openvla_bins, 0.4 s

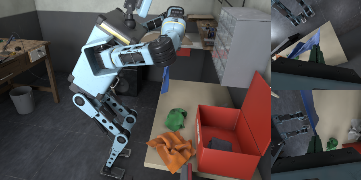R 187 -173 1130, -5 80 60, 97 18 -16, 2. L 235 -272 1303, -8 91 40, 84 -16 52, 2. Base. Camera 672, 0 -87 -49

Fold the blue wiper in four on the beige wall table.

116 131 133 129 126 130 1 115 131 132 129 126 131 2 128 128 128
